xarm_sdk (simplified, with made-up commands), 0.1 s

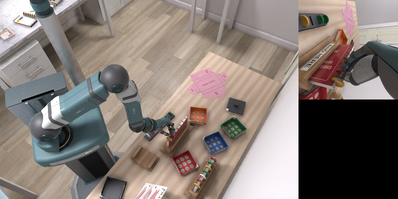R 118 498 154, 50 35 -79, -56 83 1, 5, tips 15 36 124, 24 57 125, 7 57 126. Base. Camera 604 266 1285, -54 15 -83, 37 93 -7
arm.set_servo_cartesian([118.0, 497.7, 153.6, 179.0, 37.5, -146.8])
arm.set_gripper_position(48)
arm.move_thumb(15.2, 36.5, 123.9)
arm.move_index(24.0, 57.2, 125.1)
arm.move_middle(6.7, 56.6, 125.5)
base.move(0.0, 0.0, 0.0)

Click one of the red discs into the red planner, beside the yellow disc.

arm.set_servo_cartesian([117.8, 497.5, 160.4, 179.0, 37.6, -147.0])
arm.set_gripper_position(70)
arm.move_thumb(15.2, 35.2, 123.8)
arm.move_index(24.1, 58.1, 125.1)
arm.move_middle(6.6, 58.7, 125.4)
base.move(-0.1, 0.0, 0.0)
